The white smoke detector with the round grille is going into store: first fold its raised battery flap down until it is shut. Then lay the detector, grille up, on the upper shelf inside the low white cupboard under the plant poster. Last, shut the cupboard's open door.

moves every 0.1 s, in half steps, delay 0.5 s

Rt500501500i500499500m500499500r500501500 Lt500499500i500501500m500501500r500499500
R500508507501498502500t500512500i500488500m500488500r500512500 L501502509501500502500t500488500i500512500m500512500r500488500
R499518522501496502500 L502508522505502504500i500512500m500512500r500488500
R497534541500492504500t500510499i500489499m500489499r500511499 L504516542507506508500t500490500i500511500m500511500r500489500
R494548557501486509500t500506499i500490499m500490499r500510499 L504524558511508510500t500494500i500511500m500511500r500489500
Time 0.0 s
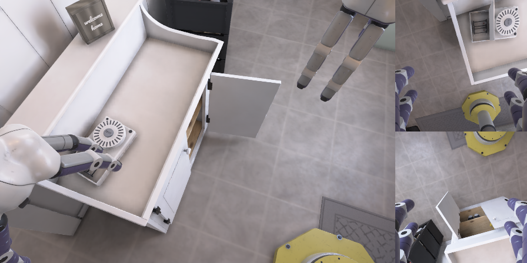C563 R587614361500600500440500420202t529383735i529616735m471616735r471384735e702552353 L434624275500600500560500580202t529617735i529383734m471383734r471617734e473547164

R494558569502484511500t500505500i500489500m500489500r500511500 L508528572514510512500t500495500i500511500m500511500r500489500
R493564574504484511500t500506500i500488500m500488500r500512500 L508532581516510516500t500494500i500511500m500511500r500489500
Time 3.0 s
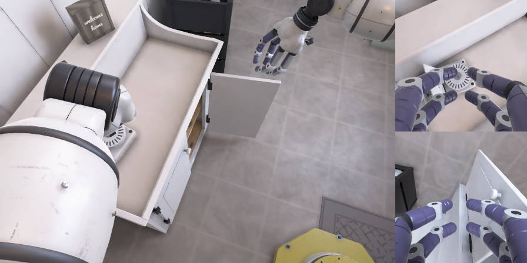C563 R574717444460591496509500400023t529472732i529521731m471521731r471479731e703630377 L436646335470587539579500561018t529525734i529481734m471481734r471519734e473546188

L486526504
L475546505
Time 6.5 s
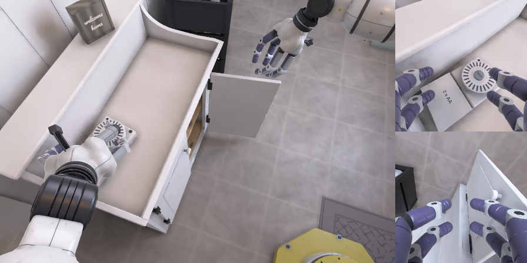C563 R574717444460591496509500400039t529468734i529532734m471532734r471467734e703630378 L421668325470571564590497544122t529574734i529426734m471426734r471574735e458572159

L505504520516510507500
L509498523517510506500
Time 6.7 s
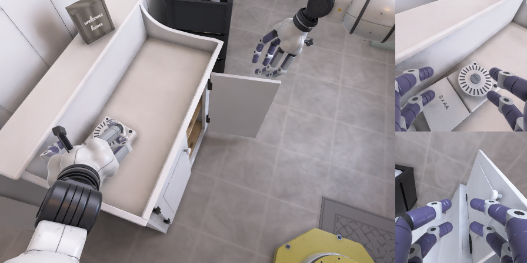C563 R574717444460591496509500400039t529468734i529532734m471532734r471467734e703630378 L422668328471566569591497541122t529574734i529426734m471426734r471574735e457575158

L509500523516510504500
L506502522517512506500
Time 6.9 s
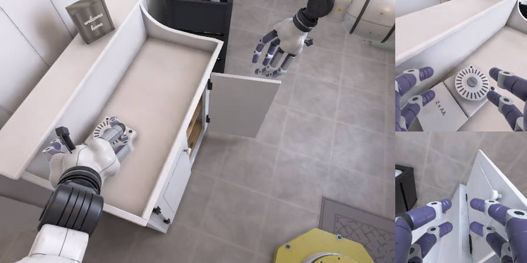C563 R574717444460591496509500400039t529468734i529532734m471532734r471467734e703630378 L423667331474560575593497535122t529574734i529426734m471426734r471574735e455581155

L507500524516512507500
L505506520515510505500
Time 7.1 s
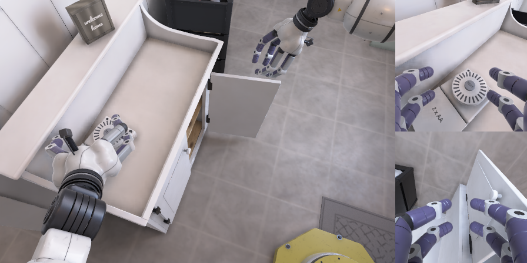C563 R574717444460591496509500400039t529468734i529532734m471532734r471467734e703630378 L424667334475556579595498532122t529574734i529426734m471426734r471574735e453587154

L505512516514508504500
L502522508509504504500
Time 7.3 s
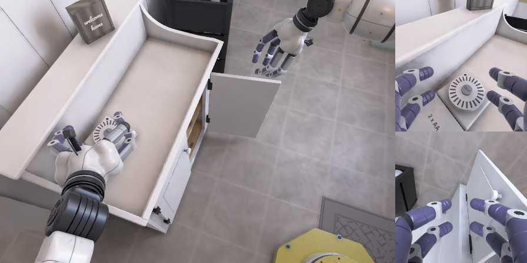C563 R574717444460591496509500400039t529468734i529532734m471532734r471467734e703630378 L425667336476552582596498529122t529574734i529426734m471426734r471574735e453590154

L499528503505502501500
L497526499
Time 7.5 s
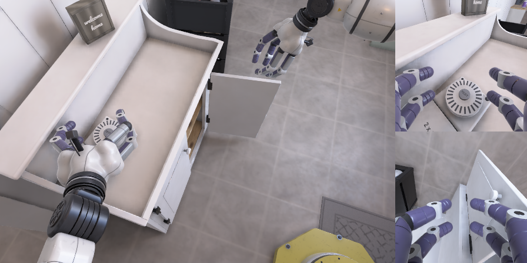C563 R574717444460591496509500400039t529468734i529532734m471532734r471467734e703630377 L426667339479547586597499524122t529574734i529426734m471426734r471574735e451595153

L498526497
L501518497
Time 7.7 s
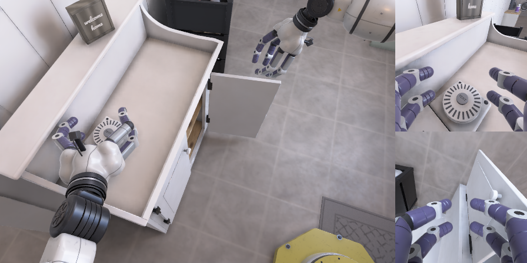C563 R574717444460591496509500400039t529468734i529532734m471532734r471467734e703630378 L427667341481542589598500521122t529574734i529426734m471426734r471574735e450599153

hold
hold
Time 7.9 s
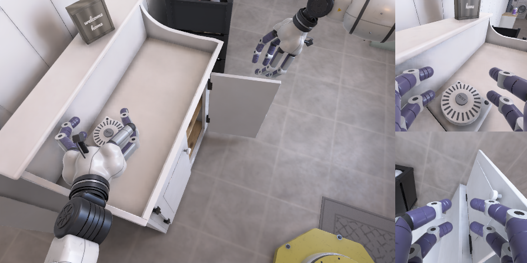C563 R574717444460591496509500400039t529468734i529532734m471532734r471467734e703630378 L427670342482540590598501520122t529574734i529426734m471426734r471574735e449605153

R500500500
hold
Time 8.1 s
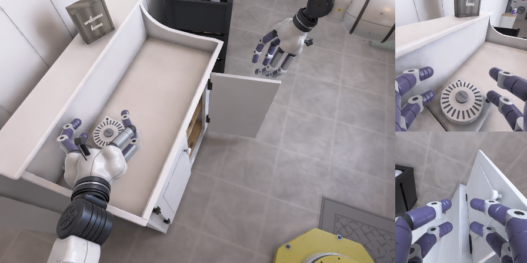C563 R574717444460591496509500400039t529468734i529532734m471532734r471467734e703630377 L427673342482539590598500519122t529574734i529426734m471426734r471574735e449607153

Lt500493500i500508500m500507500r500493500
Lt500488500i500513500m500512500r500488500
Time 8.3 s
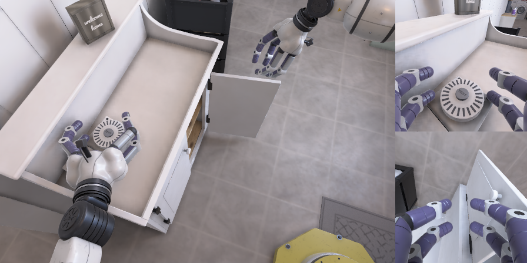C563 R574717444460591496509500400039t529468734i529532734m471532734r471467734e703630378 L427674342482539590598500519122t529574734i529426734m471426734r471574735e449609152

Lt500488500m500512500r500488500
Lt500489500i500511500m500512500r500488500
Lt500498500i500504500m500504500r500495500
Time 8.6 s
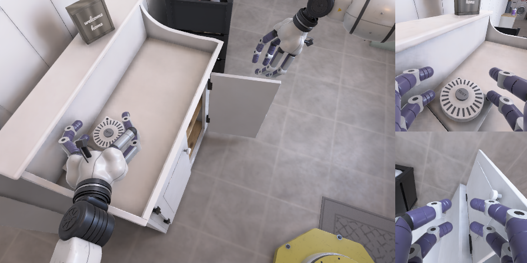C563 R574717444460591496509500400039t529468734i529532734m471532734r471467734e703630378 L427674342482539590598500519122t529574734i529426734m471426734r471574735e449609152

Lt500491499i500516498m500517498r500483498
Lt500482496i500529494m500532494r500467494
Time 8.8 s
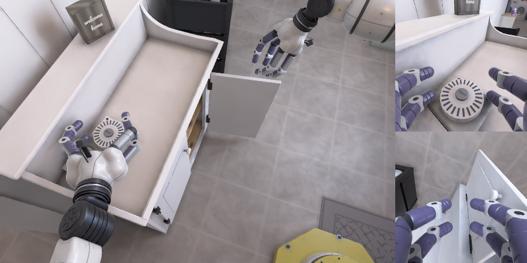C563 R574717444460591496509500400039t529468734i529532734m471532734r471467734e703630378 L427674342482539590598500519115t529570734i529430734m471429734r471571735e449609152

Lt500478495i500533492m500538492r500461491
L501500502t500506501i500489502m500505500r500494500
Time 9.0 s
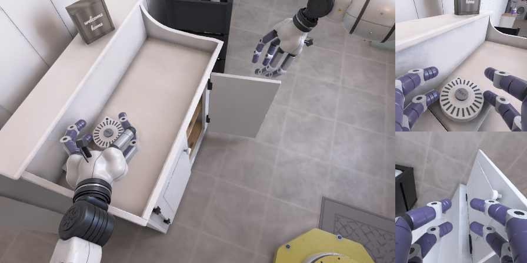C563 R574717444460591496509500400039t529468734i529532734m471532734r471467734e703630378 L427674342482539590598500519098t529562734i529438734m471437734r471564735e449609152

L512500505r500494500
L524500509m500506500r500493500
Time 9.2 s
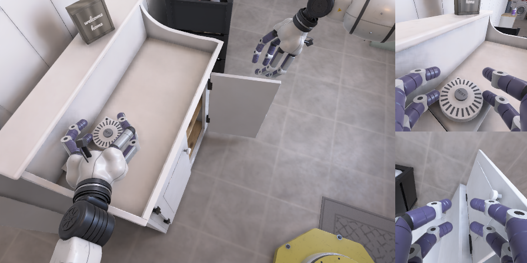C563 R574717444460591496509500400039t529468734i529532734m471532734r471467734e703630378 L427674342482539590598500519092t529559734i529442734m471438735r471563735e449609152

L534500510t500504501m500509500r500492500
L538500513m500510500r500491500
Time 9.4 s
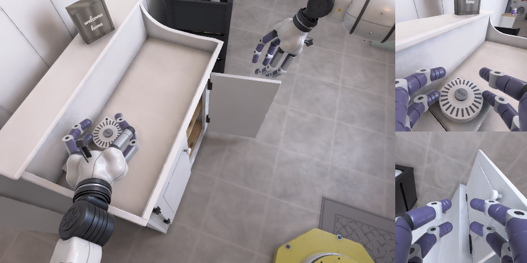C563 R574717444460591496509500400039t529468734i529532734m471532734r471467734e703630378 L427674342482539590598500519060t529547732i529461731m471439734r471562735e449609152

L539500512m500511499r500490499
L538500513m500512499r500489499
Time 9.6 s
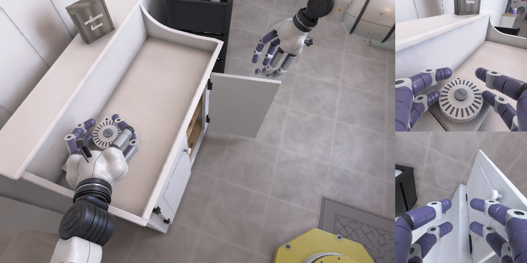C563 R574717444460591496509500400039t529468734i529532734m471532734r471467734e703630378 L428674342482539590598500519075t529553733i529452733m471438735r471562735e449610153

L538500513m500513499r500488499
L535500512m500514498r500487498
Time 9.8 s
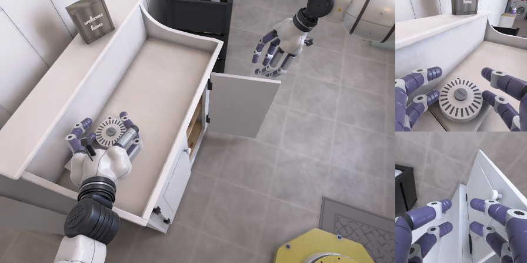C563 R574717444460591496509500400039t529468734i529532734m471532734r471467734e703630378 L430674343482539590598500519086t529557734i529444734m471437735r471562735e448610153

L526500508m500515498
L519500505m500516498r500486498
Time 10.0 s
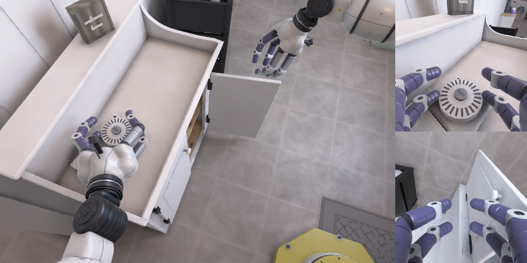C563 R574717444460591496509500400039t529468734i529532734m471532734r471467734e703630378 L436674345482539590598500520088t529557734i529444734m471438735r471562735e448610155

L509500504m500517498r500485498
Lm500518498r500484498
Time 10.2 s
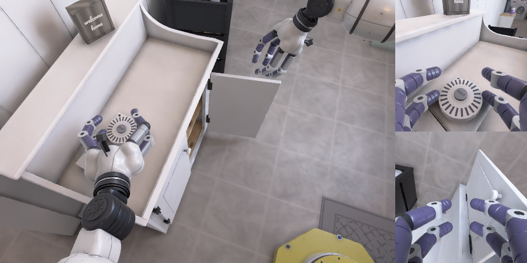C563 R574717444460591496509500400039t529468734i529532734m471532734r471467734e703630378 L440674346482539590598500520088t529557734i529443734m471438735r471561735e448610157

Lm500519497r500483498
Lm500520497r500482498
